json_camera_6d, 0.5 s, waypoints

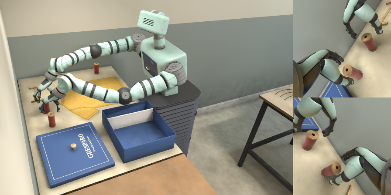R -565 6 1409, -8 83 55, -74 32 -59, 68, tips 13 0 105, 17 80 107, 4 81 105. L -499 70 1321, -8 83 55, 97 -5 22, 56, tips 13 -5 105, 18 -74 105, 4 -74 105. Base. Camera 923, 8 -83 -55
{"right": {"position": [-0.565, 0.006, 1.409], "rotation": [0.665, 0.456, -0.591, -0.742, 0.316, -0.591], "gripper": 0.068, "thumb": [0.013, 0.000, 0.105], "index": [0.017, 0.080, 0.107], "middle": [0.004, 0.081, 0.105]}, "left": {"position": [-0.499, 0.070, 1.321], "rotation": [-0.211, -0.550, 0.808, 0.974, -0.047, 0.223], "gripper": 0.056, "thumb": [0.013, -0.005, 0.105], "index": [0.018, -0.074, 0.105], "middle": [0.004, -0.074, 0.105]}, "base": [0.000, 0.000, 0.000]}

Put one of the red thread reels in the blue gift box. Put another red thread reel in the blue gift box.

{"right": {"position": [-0.568, 0.026, 1.420], "rotation": [0.665, 0.451, -0.595, -0.742, 0.316, -0.591], "gripper": 0.051, "thumb": [0.013, 0.011, 0.105], "index": [0.018, 0.072, 0.106], "middle": [0.004, 0.073, 0.105]}, "left": {"position": [-0.504, 0.090, 1.335], "rotation": [-0.211, -0.550, 0.808, 0.974, -0.046, 0.223], "gripper": 0.054, "thumb": [0.013, -0.006, 0.104], "index": [0.018, -0.073, 0.105], "middle": [0.004, -0.072, 0.105]}, "base": [0.000, 0.000, 0.000]}
